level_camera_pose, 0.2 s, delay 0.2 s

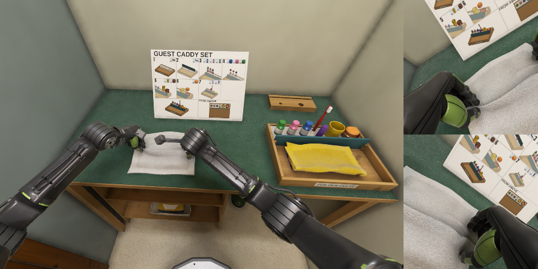R -49 579 434, -8 100 4, 2 -4 100, 46, tips 15 16 125, 21 77 126, 4 77 126, -12 78 122, -28 80 109. L -236 559 438, 13 99 4, -1 4 -100, 1, tips 16 -31 124, 23 -47 124, 4 -47 126, -13 -47 122, -28 -49 110. Base. Head 0 48. Camera 601, 0 75 67, 100 0 0
R488645359492600504502496600046t500500500i500500500m500500500r500500500l500500500 L441640359513599504499504400001t500500500i500500500m500500500r500500500l500500500 B500500500 E500500

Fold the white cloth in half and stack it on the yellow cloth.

R487647359492600504502496600047m500500499 L441640359513599504499504400000t501479493i497510496m501506497r500499500l500499500
